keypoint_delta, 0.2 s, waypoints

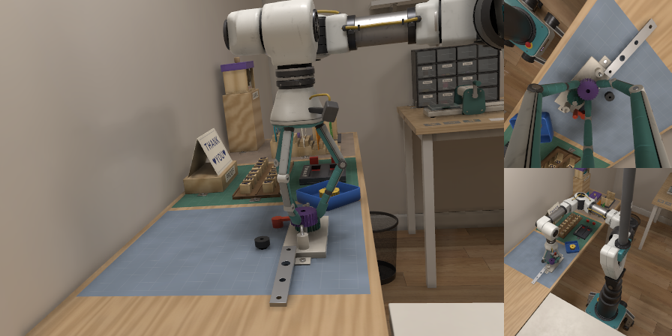R 54 254 705, -4 100 -1, -100 -4 1, 37, tips 0 -25 199, 21 12 199, -22 13 199. Camera 311, -3 23 97, 99 12 0

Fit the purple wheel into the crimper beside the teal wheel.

R499514501487499498516500498t500510498i487492496m513492496
